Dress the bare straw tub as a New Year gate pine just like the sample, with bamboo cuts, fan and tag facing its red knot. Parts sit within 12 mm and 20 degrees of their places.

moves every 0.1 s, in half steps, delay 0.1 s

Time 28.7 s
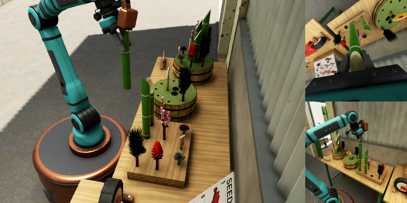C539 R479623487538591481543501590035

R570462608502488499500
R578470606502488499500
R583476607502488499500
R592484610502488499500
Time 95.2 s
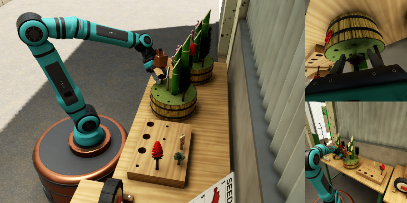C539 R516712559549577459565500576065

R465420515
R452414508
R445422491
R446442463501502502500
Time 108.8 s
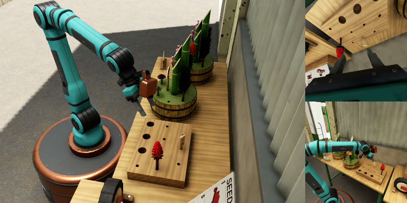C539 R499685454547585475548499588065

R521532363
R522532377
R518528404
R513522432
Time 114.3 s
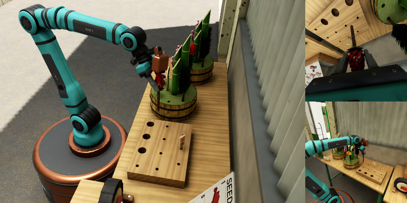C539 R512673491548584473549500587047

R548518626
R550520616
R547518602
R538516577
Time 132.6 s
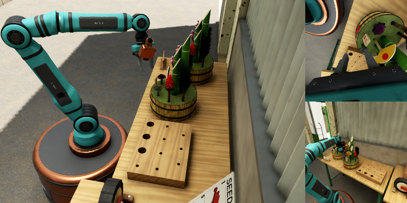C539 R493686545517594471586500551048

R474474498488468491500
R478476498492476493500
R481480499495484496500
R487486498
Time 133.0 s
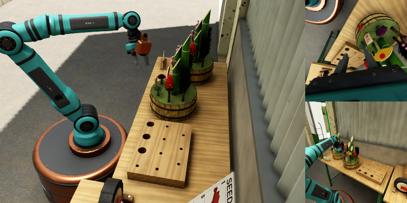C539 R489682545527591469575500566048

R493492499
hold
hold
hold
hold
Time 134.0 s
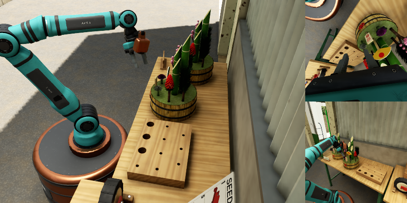C539 R487681545529590469574500567048

hold
hold
hold
hold
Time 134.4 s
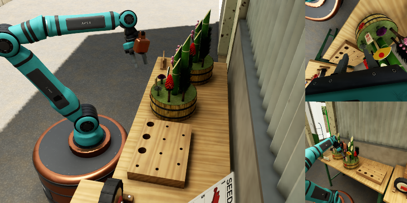C539 R487681545529591469574500567048

hold
hold
hold
hold
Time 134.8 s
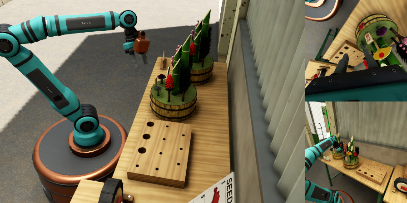C539 R487681545529591469574500567048

done
